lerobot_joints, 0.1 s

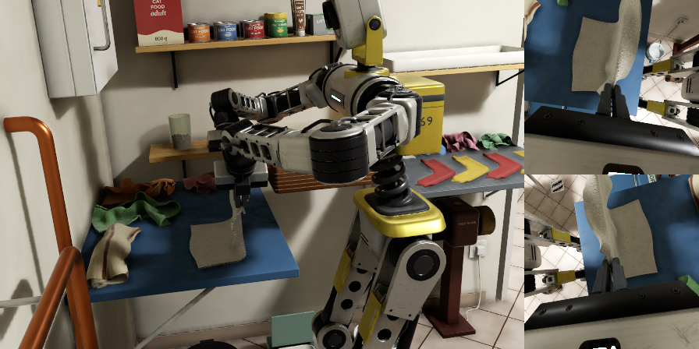R joints 53 53 -52 123 91 -80 -31, 362 -109 153, -1 53 -85, 100 4 1, 6. L joints 91 55 -96 123 101 -56 -28, 362 87 153, 0 -53 -85, -100 2 -1, 4. Torso joints 443. Base. Camera 452 1213 588, -12 -94 -31, -99 14 -5
{"right_j1.pos": 52.8, "right_j2.pos": 52.7, "right_j3.pos": -51.6, "right_j4.pos": 122.8, "right_j5.pos": 91.0, "right_j6.pos": -79.7, "right_j7.pos": -30.8, "right_grip.pos": 6, "left_j1.pos": 90.6, "left_j2.pos": 55.1, "left_j3.pos": -96.2, "left_j4.pos": 122.9, "left_j5.pos": 101.1, "left_j6.pos": -56.0, "left_j7.pos": -27.9, "left_grip.pos": 4, "t1.pos": 443.3, "forward.pos": 0.0, "left.pos": 0.0, "turn_left.pos": 0.0}

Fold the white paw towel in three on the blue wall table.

{"right_j1.pos": 49.1, "right_j2.pos": 55.3, "right_j3.pos": -52.7, "right_j4.pos": 126.6, "right_j5.pos": 89.0, "right_j6.pos": -76.3, "right_j7.pos": -31.0, "right_grip.pos": 7, "left_j1.pos": 89.0, "left_j2.pos": 56.9, "left_j3.pos": -98.9, "left_j4.pos": 127.0, "left_j5.pos": 96.8, "left_j6.pos": -52.7, "left_j7.pos": -26.0, "left_grip.pos": 2, "t1.pos": 442.6, "forward.pos": 0.0, "left.pos": 0.0, "turn_left.pos": 0.0}
